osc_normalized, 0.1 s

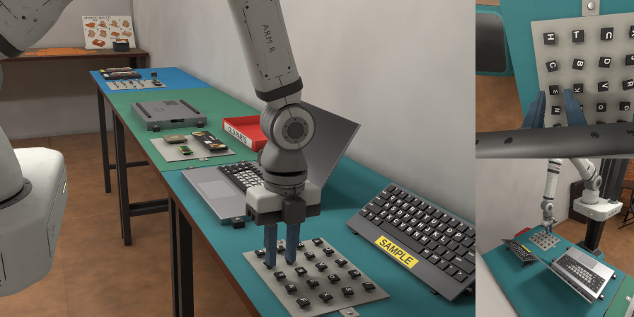R 512 -13 849, -1 -1 -100, 99 15 -1, 26. Base. Camera 275 -680 1256, 22 92 -32, 97 -23 1

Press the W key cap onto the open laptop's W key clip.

[-0.009, -0.004, -0.038, 0.000, 0.000, 0.000, 0.53, 0.000, 0.000, 0.000]
